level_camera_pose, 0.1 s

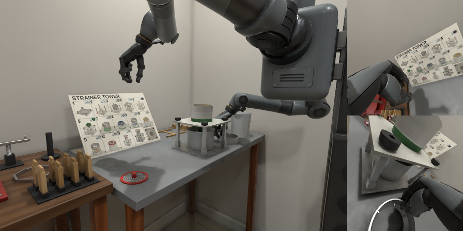R 249 273 1058, 2 100 1, -100 2 4, 0, tips 17 41 123, 24 54 124, 6 53 124, -13 41 65. L -160 -23 812, 1 100 -2, 93 -1 -36, 23, tips 17 -27 124, 25 -66 125, 6 -67 124, -13 -40 67. Base. Camera 312, 0 15 99, 100 0 0
R562568514502600501400502504000t500500500i500500500m500500500r500500500 L460494453501600498593499464023t500500500i500500500m500500500r500500500 B500500500

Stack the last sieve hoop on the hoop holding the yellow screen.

R562562514t506539477i499481490m500482489r500500497 Lr500500499
